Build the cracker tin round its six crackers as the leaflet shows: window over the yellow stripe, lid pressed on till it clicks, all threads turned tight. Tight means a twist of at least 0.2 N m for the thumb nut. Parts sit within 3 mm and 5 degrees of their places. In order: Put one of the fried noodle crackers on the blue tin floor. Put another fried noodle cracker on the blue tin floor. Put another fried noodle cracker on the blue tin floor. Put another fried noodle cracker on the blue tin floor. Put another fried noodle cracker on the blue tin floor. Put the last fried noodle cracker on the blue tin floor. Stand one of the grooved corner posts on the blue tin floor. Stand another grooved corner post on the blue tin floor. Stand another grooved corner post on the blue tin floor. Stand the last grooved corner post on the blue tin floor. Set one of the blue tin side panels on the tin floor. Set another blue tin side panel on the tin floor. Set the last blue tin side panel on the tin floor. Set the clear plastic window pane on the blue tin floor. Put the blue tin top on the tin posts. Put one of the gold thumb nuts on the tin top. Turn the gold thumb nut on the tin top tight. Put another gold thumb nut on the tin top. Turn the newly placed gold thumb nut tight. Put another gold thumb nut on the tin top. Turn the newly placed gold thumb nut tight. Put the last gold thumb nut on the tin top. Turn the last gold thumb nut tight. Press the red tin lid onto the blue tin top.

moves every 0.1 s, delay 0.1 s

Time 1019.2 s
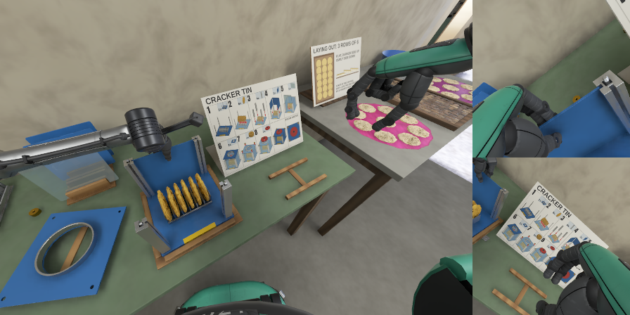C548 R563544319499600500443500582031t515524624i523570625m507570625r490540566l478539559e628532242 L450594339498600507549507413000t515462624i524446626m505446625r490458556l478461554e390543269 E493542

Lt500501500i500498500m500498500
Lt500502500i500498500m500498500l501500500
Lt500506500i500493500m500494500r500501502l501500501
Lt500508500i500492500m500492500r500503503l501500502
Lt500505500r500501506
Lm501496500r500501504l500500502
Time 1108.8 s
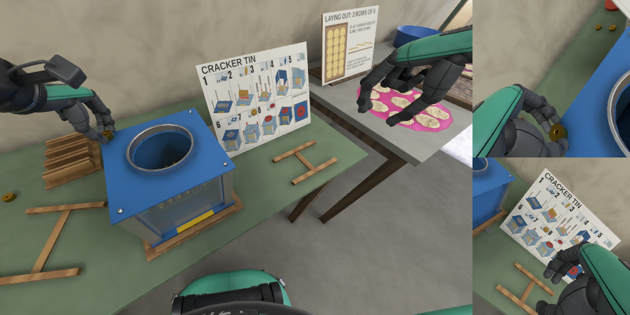C552 R564542313500600500443500582031t515524624i523570625m507570625r490540566l478539559e628520230 L429565320500600500511500401019t521472625i523435627m506442624r490460557l478459552e374518232 E493542

L502500501t501501500i500498500m500499500r500500501
Lt500501500i500497500m500498500
Lt500502500i500496500m500497500
Lt498505499i500495499m500491500r500500502l501501502
Lt495505500i500497499m501490501r500500504l501501504
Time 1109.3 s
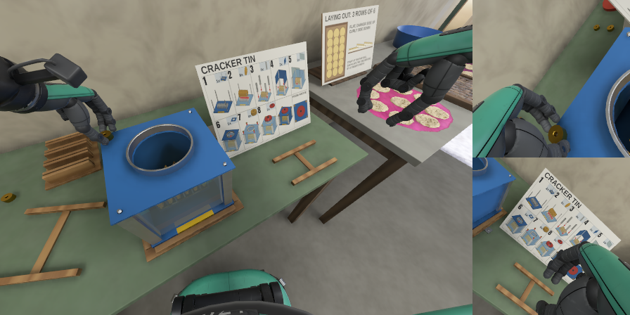C552 R564542313500600500443500582031t515524624i523570625m507570625r490540566l478539559e628520230 L429565320500600500510500401027t521476625i523430627m505437624r490460559l478460553e374518232 E493542

Lt494503500i500500499m501493501r500501504
Lt495496500i501506499m501502501r500500506l500501505
Lt497494500i501507499
L500500499501501500500t499494500i500506500m500505500
Lt500495500i500505500m500506500
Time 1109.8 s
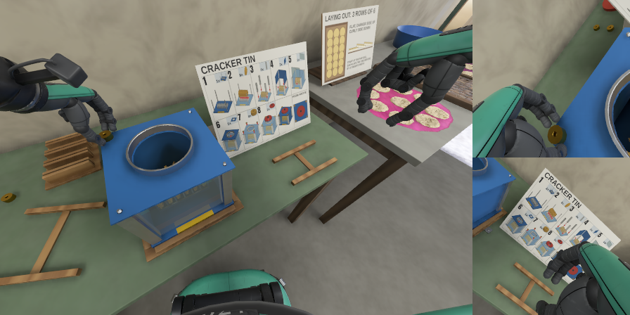C552 R564542313500600500443500582031t515524624i523570625m507570625r490540566l478539559e628520230 L429565320500600500510500401026t515475625i524435625m507434626r490460566l479461559e374518232 E493542

L500501500500501500500t500500499i500504500m500506500
L500501501500502500500t500501500i500505500m500506500
L500501501500503500500t500493498i499502499m500502498
L500501500500507500500t502481496i499506498m499505497r500500498l500499498
L500501499500513500500t503470490i498510496m499509495r500500497l501500497
